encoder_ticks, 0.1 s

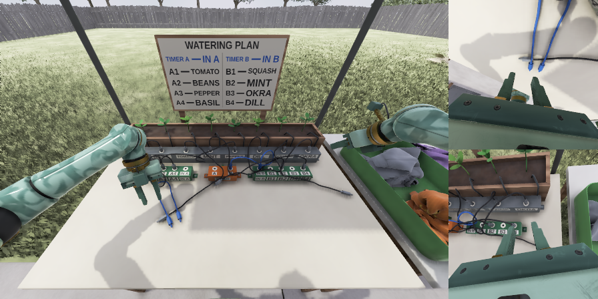R joints 96 75 -92 99 96 -60 30, 570 -423 213, 57 12 -81, 23 -97 2, 34. L joints 59 46 -55 100 137 -136 124, 414 241 115, -35 -14 -92, 41 -91 -2, 34. Torso joints 312. Base. Head 0 43. Camera 158 0 574, 73 0 -68, 0 -100 0
3138,2906,996,3176,3135,1370,2388,34,2721,2575,1419,3187,3610,505,3459,34,312,0,0,2048,2047,2537

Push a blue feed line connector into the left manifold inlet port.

3141,2904,996,3149,3224,1323,2287,34,2670,2545,1422,3134,3638,556,3466,34,311,0,0,2048,2047,2537
